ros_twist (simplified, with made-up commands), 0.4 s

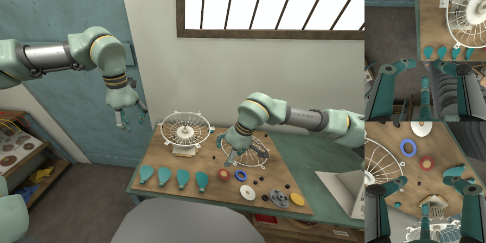R 438 -141 162, 6 8 -100, -25 97 6, 83, tips 0 -50 147, 43 25 146, -43 25 147. L 424 242 300, 1 -1 -100, 52 -86 1, 42, tips 0 29 146, 25 -15 146, -26 -14 146. Base. Camera 110 12 595, 76 10 -64, 13 -99 0

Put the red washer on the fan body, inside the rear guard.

right_twist: {linear: {x: -0.025, y: -0.010, z: -0.189}, angular: {x: -0.17, y: 0.05, z: 0.82}}
right_gripper: {position: 0.083}
right_thumb: {thumb_x: 0.000, thumb_y: 0.000, thumb_z: 0.000}
right_index: {index_x: 0.000, index_y: 0.000, index_z: 0.000}
right_middle: {middle_x: 0.000, middle_y: 0.000, middle_z: 0.000}
left_twist: {linear: {x: 0.000, y: 0.000, z: 0.000}, angular: {x: 0.00, y: 0.00, z: 0.00}}
left_gripper: {position: 0.043}
left_thumb: {thumb_x: 0.000, thumb_y: 0.000, thumb_z: 0.000}
left_index: {index_x: 0.000, index_y: 0.000, index_z: 0.000}
left_middle: {middle_x: 0.000, middle_y: 0.000, middle_z: 0.000}
cmd_vel: {linear: {x: 0.000, y: 0.000}, angular: {z: 0.000}}
